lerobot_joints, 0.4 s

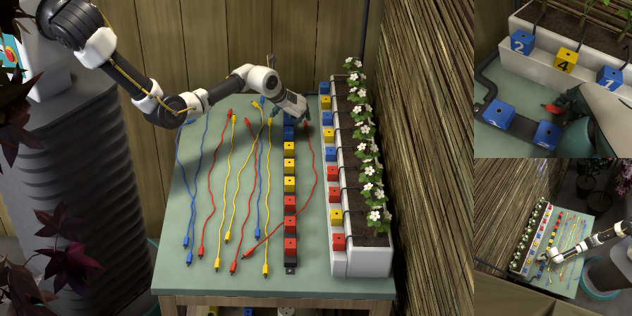R joints 22 18 68 5 -57 56, 563 -403 45, 20 30 -93, 62 -78 -12, 68, tips 15 -10 124, 15 104 124, 6 43 74, -10 41 66, -21 39 60. Torso joints 439. Base. Camera -715 -1370 1242, 55 52 -65, 66 -75 -4
{"j1.pos": 21.8, "j2.pos": 17.7, "j3.pos": 68.0, "j4.pos": 4.9, "j5.pos": -57.1, "j6.pos": 56.3, "grip.pos": 71, "thumb_x.pos": 15.0, "thumb_y.pos": -10.0, "thumb_z.pos": 123.7, "index_x.pos": 15.0, "index_y.pos": 103.9, "index_z.pos": 124.3, "middle_x.pos": 5.9, "middle_y.pos": 43.1, "middle_z.pos": 74.4, "ring_x.pos": -9.5, "ring_y.pos": 40.6, "ring_z.pos": 65.9, "little_x.pos": -21.3, "little_y.pos": 38.9, "little_z.pos": 59.8, "t1.pos": 438.6, "forward.pos": 0.0, "left.pos": 0.0, "turn_left.pos": 0.0}

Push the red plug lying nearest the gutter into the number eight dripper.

{"j1.pos": 25.4, "j2.pos": 18.2, "j3.pos": 66.5, "j4.pos": 3.9, "j5.pos": -59.0, "j6.pos": 46.3, "grip.pos": 46, "thumb_x.pos": 15.1, "thumb_y.pos": 6.6, "thumb_z.pos": 124.5, "index_x.pos": 15.0, "index_y.pos": 85.3, "index_z.pos": 125.3, "middle_x.pos": 5.9, "middle_y.pos": 43.2, "middle_z.pos": 74.6, "ring_x.pos": -9.5, "ring_y.pos": 40.6, "ring_z.pos": 66.1, "little_x.pos": -21.5, "little_y.pos": 39.0, "little_z.pos": 59.9, "t1.pos": 438.6, "forward.pos": 0.0, "left.pos": 0.0, "turn_left.pos": 0.0}
